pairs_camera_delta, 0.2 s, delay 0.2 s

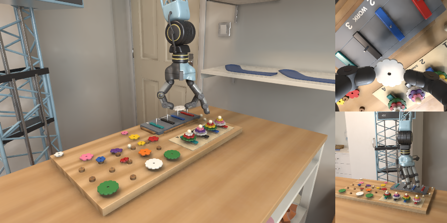R 47 -14 873, 1 95 32, 100 -1 1, 40, tips 0 -35 158, 30 100 173, 0 29 159, -30 100 173. Camera 373, -1 -95 -32

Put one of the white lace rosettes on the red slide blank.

position x=+35 y=-20 z=+83 rotation rx=-0.1 ry=-10.5 rz=-3.8 grip=-15 thumb thumb_x=+0 thumb_y=+4 thumb_z=-1 index index_x=+0 index_y=+0 index_z=+0 middle middle_x=+0 middle_y=-5 middle_z=-1 ring ring_x=+0 ring_y=+0 ring_z=+0
